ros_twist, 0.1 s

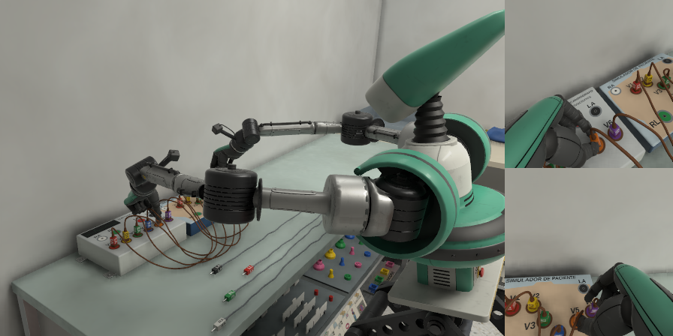R 733 -70 918, 18 32 -93, 87 -50 -1, 11, tips 15 28 125, 15 65 125, 6 44 74, -10 40 66, -21 39 60. L 712 204 893, -10 -36 -93, -99 16 4, 0, tips 14 -37 125, 17 -58 126, 6 -45 62, -11 -43 56, -22 -41 51. Base. Camera -114 914 1419, 54 -77 -34, -81 -58 2

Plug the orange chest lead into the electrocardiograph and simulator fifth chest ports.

right_twist: {linear: {x: 0.003, y: 0.001, z: -0.010}, angular: {x: 0.00, y: 0.00, z: 0.00}}
right_gripper: {position: 0.011}
right_thumb: {thumb_x: 0.000, thumb_y: 0.000, thumb_z: 0.000}
right_index: {index_x: 0.000, index_y: 0.000, index_z: 0.000}
right_middle: {middle_x: 0.000, middle_y: 0.000, middle_z: 0.000}
right_ring: {ring_x: 0.000, ring_y: 0.000, ring_z: 0.000}
right_little: {little_x: 0.000, little_y: 0.000, little_z: 0.000}
left_twist: {linear: {x: 0.000, y: 0.000, z: 0.000}, angular: {x: 0.00, y: 0.00, z: 0.00}}
left_gripper: {position: 0.000}
left_thumb: {thumb_x: 0.000, thumb_y: 0.000, thumb_z: 0.000}
left_index: {index_x: 0.000, index_y: 0.000, index_z: 0.000}
left_middle: {middle_x: 0.000, middle_y: 0.000, middle_z: 0.000}
left_ring: {ring_x: 0.000, ring_y: 0.000, ring_z: 0.000}
left_little: {little_x: 0.000, little_y: 0.000, little_z: 0.000}
cmd_vel: {linear: {x: 0.000, y: 0.000}, angular: {z: 0.00}}
